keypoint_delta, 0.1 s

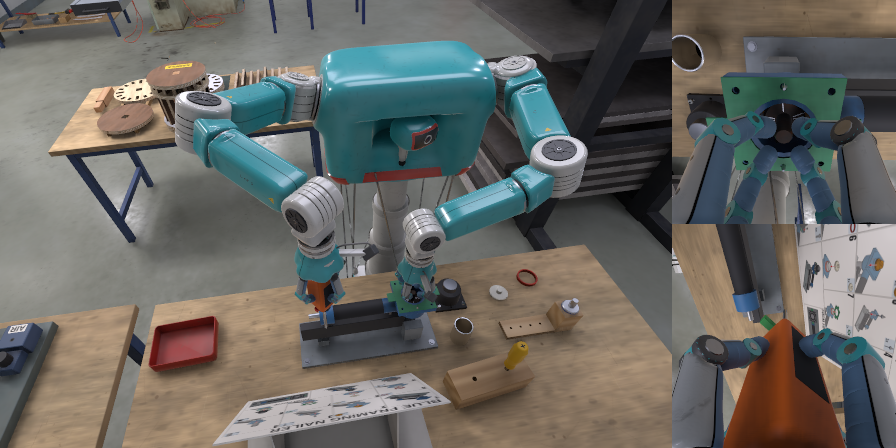R -55 577 376, -2 100 0, -71 -1 -70, 35, tips 0 -24 122, 24 0 122, 0 25 122, -24 0 122. L 151 761 485, 1 100 0, -60 1 -80, 21, tips 0 18 123, 18 0 123, 0 -17 123, -17 0 123. Base. Camera 962, -4 73 68, 100 5 0

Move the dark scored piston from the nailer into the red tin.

R500499500490499490511500511t500530482i458499466m501457464r542499466 L501511500497501496503501504t500500500i500500500m500500500r500500500 B500500500
